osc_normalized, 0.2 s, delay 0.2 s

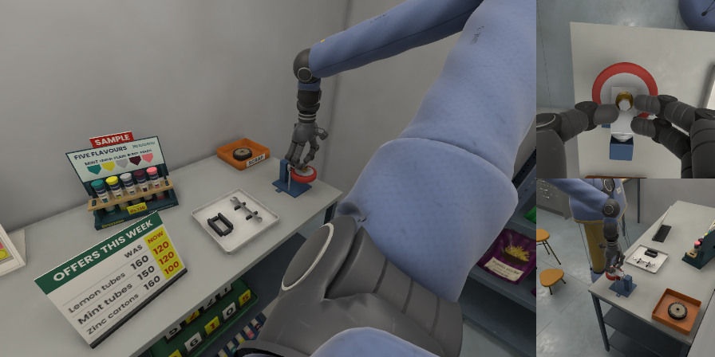R 330 -820 130, -1 -1 -100, 32 95 -1, 15, tips 0 -20 158, 15 18 160, -15 17 160. Base. Head -62 34. Camera 93 -87 580, 39 -73 -56, -88 -47 0

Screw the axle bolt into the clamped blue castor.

[-0.004, 0.014, -0.002, 0.002, 0.002, 0.595, 0.80, 0.000, 0.000, 0.000, 0.000, 0.000, 0.000, 0.000, 0.000, 0.000, 0.000, 0.000, 0.000, 0.000, 0.000]
